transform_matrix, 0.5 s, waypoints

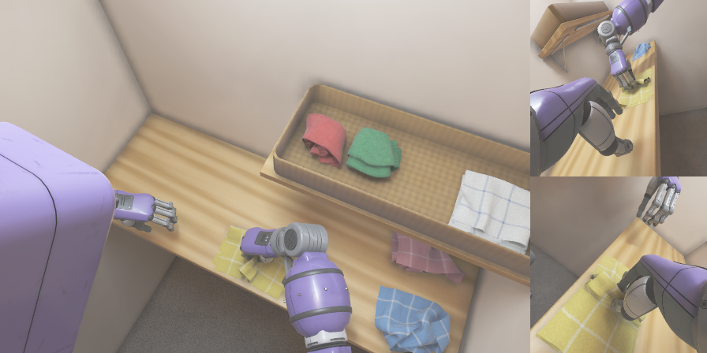R 421 -26 815, 0 1 -100, -7 100 1, 0, tips 16 44 121, 21 58 125, 4 58 124, -13 56 122. L 370 210 888, 12 -25 -96, -42 86 -28, 47, tips 15 -16 124, 21 -77 126, 4 -78 126, -13 -78 122. Base. Camera 183 -213 1748, 42 26 -87, 44 -90 -5
right matrix: -0.998 -0.067 0.001 0.421 -0.067 0.998 0.008 -0.026 -0.001 0.008 -1.000 0.815; gripper: 0.000; thumb: 0.016 0.044 0.121; index: 0.021 0.058 0.125; middle: 0.004 0.058 0.124; ring: -0.013 0.056 0.122
left matrix: -0.898 -0.422 0.122 0.370 -0.439 0.864 -0.247 0.210 -0.001 -0.276 -0.961 0.888; gripper: 0.047; thumb: 0.015 -0.016 0.124; index: 0.021 -0.077 0.126; middle: 0.004 -0.078 0.126; ring: -0.013 -0.078 0.122
base: 0.000 0.000 0.000

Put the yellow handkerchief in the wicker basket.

right matrix: -0.998 -0.067 0.000 0.421 -0.067 0.998 0.005 -0.027 0.000 0.005 -1.000 0.818; thumb: 0.017 0.052 0.118; index: 0.020 0.050 0.122; middle: 0.004 0.056 0.123; ring: -0.013 0.055 0.122
left middle: 0.004 -0.077 0.126; ring: -0.013 -0.079 0.122
